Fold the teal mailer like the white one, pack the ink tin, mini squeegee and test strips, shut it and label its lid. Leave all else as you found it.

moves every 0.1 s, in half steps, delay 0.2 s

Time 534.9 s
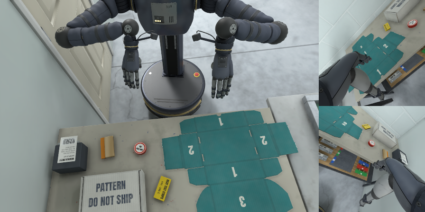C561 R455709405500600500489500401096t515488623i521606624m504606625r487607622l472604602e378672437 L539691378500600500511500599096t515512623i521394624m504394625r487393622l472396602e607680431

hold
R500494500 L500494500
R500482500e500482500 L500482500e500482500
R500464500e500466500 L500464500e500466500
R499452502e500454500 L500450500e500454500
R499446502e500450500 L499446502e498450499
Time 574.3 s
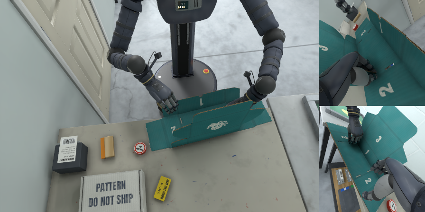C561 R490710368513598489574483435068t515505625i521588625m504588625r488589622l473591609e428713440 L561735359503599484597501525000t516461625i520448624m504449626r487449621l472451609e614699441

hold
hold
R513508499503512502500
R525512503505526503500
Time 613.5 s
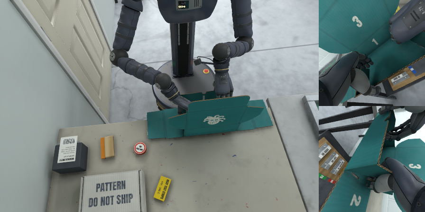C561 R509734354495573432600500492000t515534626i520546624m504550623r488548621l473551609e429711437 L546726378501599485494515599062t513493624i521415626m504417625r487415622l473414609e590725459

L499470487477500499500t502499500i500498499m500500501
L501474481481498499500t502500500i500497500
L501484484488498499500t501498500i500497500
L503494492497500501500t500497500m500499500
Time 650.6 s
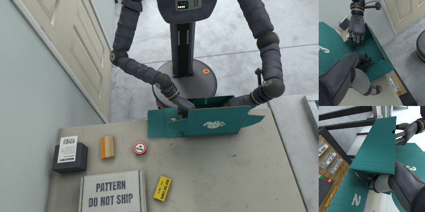C561 R509735354495571430600498490000t515536625i521547624m504549622r488548621l473549608e428712438 L563729364500600500600500507069t515495624i521411625m504411625r488411622l472409609e607698435

Li500500501
Lm500502501
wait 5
Lm499501499
hold
hold
hold
Lm500501500
hold
Lm501502500
Lt500503500i500497499m501498500r500497500l500497499
L506510492i500496499m501497500
Li500497500
L506510492m500498500
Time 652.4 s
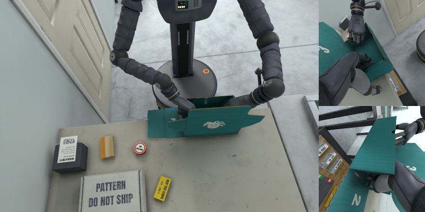C561 R509735354495571430600498490000t515536625i521547624m504549622r488548621l473549608e428712438 L563729364500600500600500507071t515496624i521410625m504410625r488409622l472408608e607698435

hold
Li500501500
hold
L500510490t500493500r500505500l500505502
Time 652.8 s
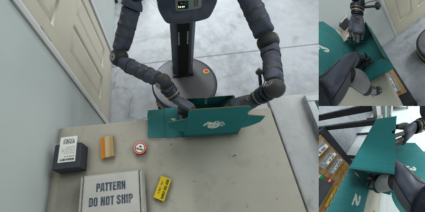C561 R509735354495571430600498490000t515536625i521547624m504549622r488548621l473549608e428712438 L564730364500600500600500507076t515498624i521407625m504407625r488408622l472406608e607698435

L496510488
L495510487t500493500r499500500l500505501
L493508488t500495500r500498500l500504500
L494508491t500495500l500504500
L496510492l500505500
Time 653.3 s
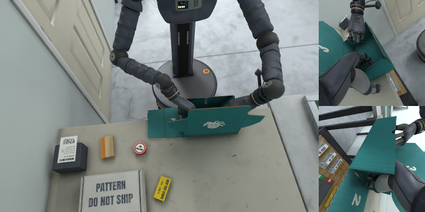C561 R509735354495571430600498490000t515536625i521547624m504549622r488548621l473549608e428712438 L563730363500600500600500507068t515490624i521408625m504407625r487409622l473413609e606698434

L496510492t500496500l500505500
L494510491t500497500l500505500
L494508491t500497500l500504500
L496508492t500497500l500505500
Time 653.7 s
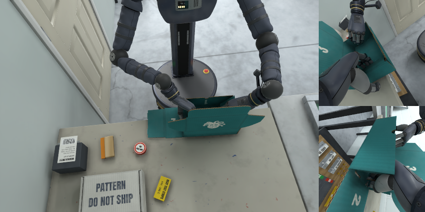C561 R509735354495571430600498490000t515536625i521547624m504549622r488548621l473549608e428712438 L561731363500600500600500507063t515485624i521408625m504407625r488409622l473419609e605699434

L497508493t500497500l500505500
L498510492l499500500
Lt500498500l500498500
L503510492t500498500l500498500
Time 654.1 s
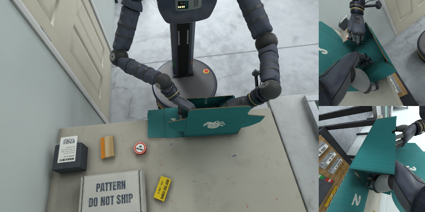C561 R509735354495571430600498490000t515536625i521547624m504549622r488548621l473549608e428712438 L560731363500600500600500507060t515482624i521408625m504407625r488409622l473423609e605699434

L506508492
L507506493t500496500i500506501m500503501r500501500l500491500
L507502493
L507500493t500496499m500503500
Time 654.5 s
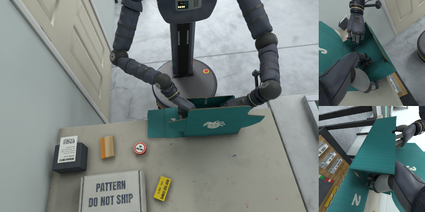C561 R509735354495571430600498490000t515536625i521547624m504549622r488548621l473549608e428712438 L561731363500600500600500507057t516480624i521408625m504407625r488409622l472418609e605699434

L508498491i500504500m500502500r500501500l501500500
L508500491t500498500i500504500m500502500l500501500
L506500492
L506498492t500499500i500504500m500502500r500501500
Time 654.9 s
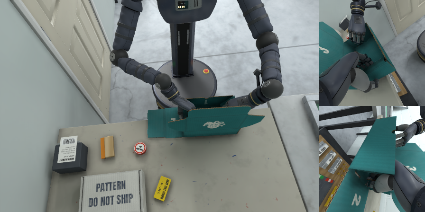C561 R509735354495571430600498490000t515536625i521547624m504549622r488548621l473549608e428712438 L562729363500600500600500507050t516476623i521412626m504410626r488410622l473413609e606698434

L506498492t500498500
L506502492i500504500m500502500
L506504492t500498500r500501500
Li500504500m500502500
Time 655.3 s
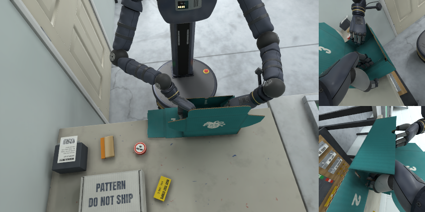C561 R509735354495571430600498490000t515536625i521547624m504549622r488548621l473549608e428712438 L563728363500600500600500507046t516474624i521414626m504412626r488411622l473413609e606698434

L503510492t500498500i500504500
L500516493i499504500m500502500r500501500
L500518493i499504500
Lt499498500i500504500m500502500
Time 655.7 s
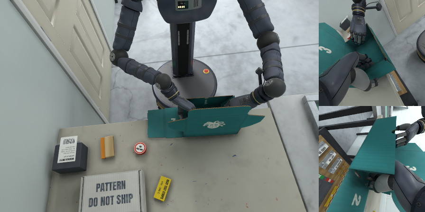C561 R509735354495571430600498490000t515536625i521547624m504549622r488548621l473549608e428712438 L563728363500600500600500507043t516472624i521416626m504414626r488411622l473413609e606698434

L503512492i500504500m500502500r500501500
Li500504500m500502500
Lt500498499m500503499
Li500504499r500501500
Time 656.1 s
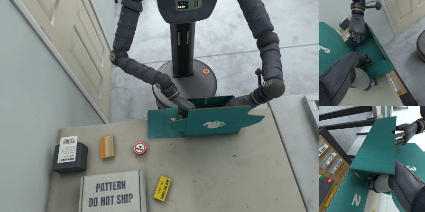C561 R509735354495571430600498490000t515536625i521547624m504549622r488548621l473549608e428712438 L563729363500600500600500507039t515471624i521418626m504415626r488412622l473413609e606698434

Li500504500
hold
Li500503500r500501500
hold
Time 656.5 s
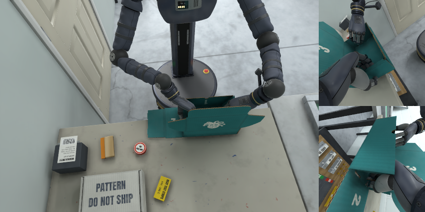C561 R509735354495571430600498490000t515536625i521547624m504549622r488548621l473549608e428712438 L563729363500600500600500507036t516469623i521419625m504418625r488413622l473413609e606698434

hold
Lr500501500
hold
hold
Lr500501500
hold
hold
hold
Lr500501500
hold
hold
hold
hold
Lr500501500
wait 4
Lr499501500
hold
Lr500501500
Lr500501500
hold
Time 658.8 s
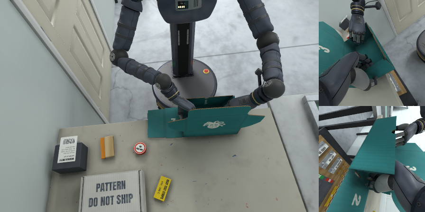C561 R509735354495571430600498490000t515536625i521547624m504549622r488548621l473549608e428712438 L563729363500600500600500507035t515469623i521419625m504418625r487419622l473413609e606698434

Lr500501500
hold
Lr500501500
hold
Lr500501500
hold
Lr500501500
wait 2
Lr500501500
L501506491
L498506492
L496506492i500503500
L496506492t500499500r500501500
hold
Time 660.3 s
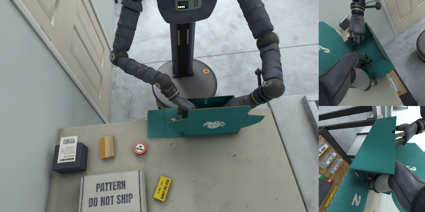C561 R509735354495571430600498490000t515536625i521547624m504549622r488548621l473549608e428712438 L563729363500600500600500507035t515469623i521420625m504418625r487420622l473413609e606698434

Lt500497500m500501500r500501500
Lt500496499i500503499m500502500r500501500
Lt501494499i500504500
Lt501493498i500505499m500502500r500502500
L501508491t501492498i500505500m500502500
L501510488t501491498i500506500m500502500l500501500
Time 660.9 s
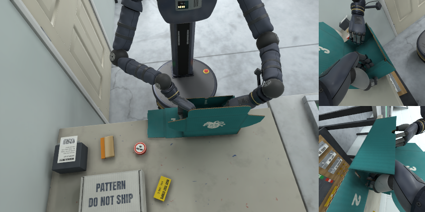C561 R509735354495571430600498490000t515536625i521547624m504549622r488548621l473549608e428712438 L562729363500600500600500507033t515469623i521421625m504419625r488421622l473413609e606698434

L500508490t501490498i500506500m500502500r500502500
Lt501489497i500507499m500503500r500502500
Lt501487496i500507499m500503500r500503499l500501500
Lt501486496i500508499m500503500
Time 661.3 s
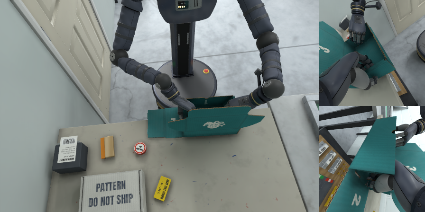C561 R509735354495571430600498490000t515536625i521547624m504549622r488548621l473549608e428712438 L563729363500600500600500507029t516467623i521424625m504422625r488423622l473414609e606698434

Lt501485495m500503500r500503500
Lt501483494i500507498m500503499l500501500
Lt501483494i500507499m500503500r500502500
Lt501482493i500504500r500502500
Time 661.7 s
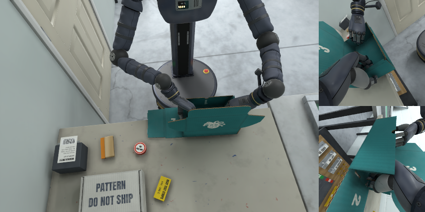C561 R509735354495571430600498491000t515536625i521547624m504549622r488548621l473549608e428712438 L563729363500600500600500507023t516465623i521428625m505426625r488426621l473415609e606698434

Li501508501m499508502r499508502l498512501
Li502508501m499510500r499512499l498516501
Li503508501m498510500r499514497l499515501
Li502509500m499513497r500513496l500515499
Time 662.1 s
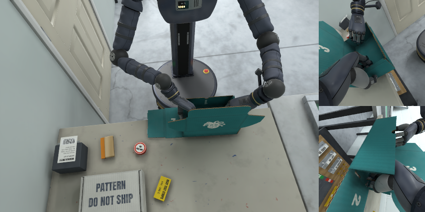C561 R509735354495571430600498491000t515536625i521547624m504549622r488548621l473549608e428712438 L563729363500600500600500507020t516463623i521429626m504428625r487429622l472419610e606698434

Lt502480493i499512498m500514496r500510497l502514498
Lt502479492m501514494r501508497l504513497
Lt502477492i499509498m501512495r501506498l505513496
L502510489l505512496
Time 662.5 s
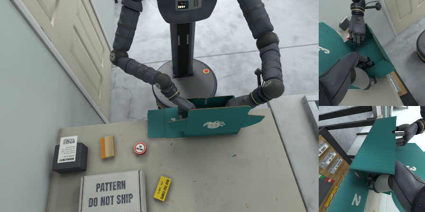C561 R509735354495571430600498490000t515536625i521547624m504549622r488548621l473549608e428712438 L562729363500600500600500506018t515468624i524435627m502435626r485436622l471439610e606698434

hold
Ll504508497
hold
hold
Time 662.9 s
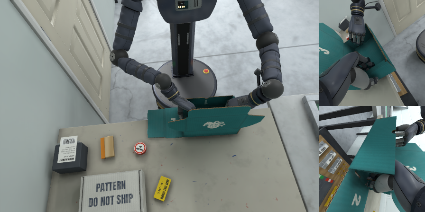C561 R509735354495571430600498490000t515536625i521547624m504549622r488548621l473549608e428712438 L562729363500600500600500505018t515469624i525437627m502437625r486437621l472442609e605698434

L504506491l503507497
L506502492
L507500490
L507498490
hold
R495546489 L504498491
